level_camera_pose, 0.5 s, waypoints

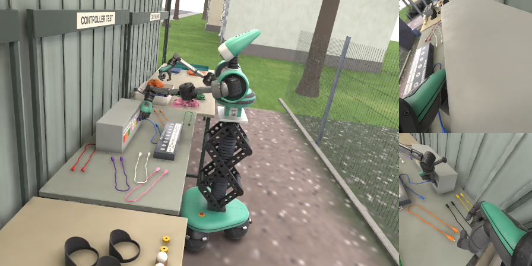R -197 575 2493, 14 96 -26, -88 0 -48, 14, tips 18 26 107, 17 67 107, 6 43 74, -10 40 66, -22 40 59. L -308 765 2071, -21 97 10, -6 -12 99, 0, tips 16 -40 102, 18 -62 110, 6 -45 63, -11 -43 56, -22 -42 51. Base. Camera 1646, 5 36 93, 99 -13 0
R451644873514596474412500452014t500500500i500500500m500500500r500500500l500500500 L423691768479597510494488599000t500500500i500500500m500500500r500500500l500500500 B500500500

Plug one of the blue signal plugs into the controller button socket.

R451644873514596474412500453014i500499500m500500501 L427691767479597510495488599000t502492497i504518489m500499499 B500501500
